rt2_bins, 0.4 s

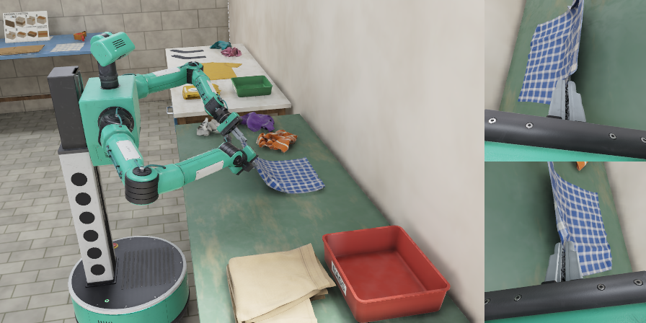R 588 -290 129, 53 62 -58, 74 0 67, 3. L 591 -46 132, 51 -64 -57, -74 1 -67, 2. Base. Camera 289 -1908 968, 14 88 -45, 98 -17 -3

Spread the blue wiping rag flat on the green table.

0 87 129 94 119 128 120 255 88 127 94 137 127 136 252 128 128 128
